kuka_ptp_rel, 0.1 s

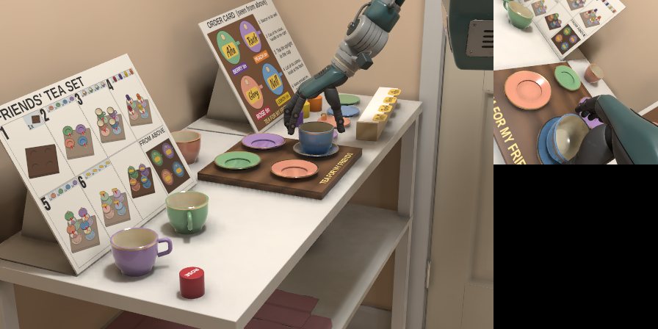R joints 14 100 -68 118 -8 -13 92, 334 -394 859, 0 -1 -100, 98 19 0, 94, tips 15 -7 124, 21 102 125, 4 101 126, -12 102 122, -28 101 104. Torso joints 768. Base. Camera 206 1291 1433, 15 -92 -36, -99 -16 -2

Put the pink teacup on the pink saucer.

PTP_REL {A1 -4.31, A2 0.95, A3 5.84, A4 0.40, A5 5.53, A6 -0.68, A7 -2.80}
GRIP(93.6)
